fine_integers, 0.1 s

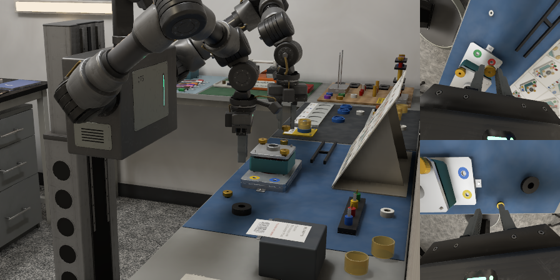R 444 -98 107, 0 0 -100, 24 -97 0, 38. L 490 162 130, 1 -1 -100, 93 37 0, 25. Base. Camera 908 -1486 566, -36 89 -28, 93 37 0
44382,-9801,10658,31181,3829,-26,3762,49044,16156,12984,17606,25916,-26,2500,0,0,0

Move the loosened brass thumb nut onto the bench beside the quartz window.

45408,-8256,11043,31321,-2465,-29,3762,47403,19011,12568,22519,21792,-55,2016,-2,1,-5
